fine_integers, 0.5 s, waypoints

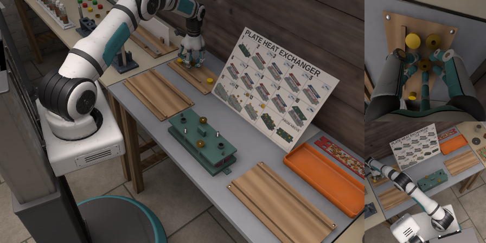R 635 393 26, 0 0 -100, 86 -51 0, 39, tips 0 -27 146, 26 -8 146, 16 22 147, -16 22 146, -26 -9 146. Base. Camera 50 -701 886, 31 63 -71, 90 -43 2
63535,39292,2554,27279,15540,-4,3870,0,-2736,14627,2648,-818,14636,1577,2219,14656,-1584,2245,14646,-2590,-875,14624,0,0,0

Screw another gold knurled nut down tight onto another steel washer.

63542,39281,2551,27283,15540,9,2823,0,-2224,14627,2248,-718,14636,1197,1695,14665,-1224,1759,14652,-2190,-676,14624,3,-5,-3
